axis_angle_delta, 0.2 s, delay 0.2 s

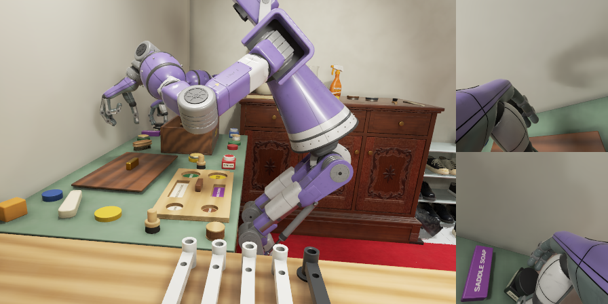R 571 -256 806, -1 -2 -100, 92 -38 0, 51, tips 15 14 124, 24 79 125, 7 80 125, -10 40 65. L 544 231 899, -1 -3 -100, -93 -36 2, 53, tips 15 5 124, 21 -62 126, 4 -63 125, -10 -41 66. Base. Camera 123 1139 1072, 8 -96 -27, -100 -9 4

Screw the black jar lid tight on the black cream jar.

right position: -0.1 0.1 0.1; rotation: 0.01 0.00 1.00 43.6; gripper: 5.1; thumb: 0.0 0.0 0.0; index: 0.0 0.0 0.0; middle: 0.0 0.0 0.0; ring: 0.0 0.0 0.0
left position: 0.0 0.0 0.0; rotation: 0.97 0.06 0.22 0.1; gripper: 5.3; thumb: 0.0 0.0 0.0; index: 0.0 0.0 0.0; middle: 0.0 0.0 0.0; ring: 0.0 0.0 0.0
base: 0.0 0.0 0.0
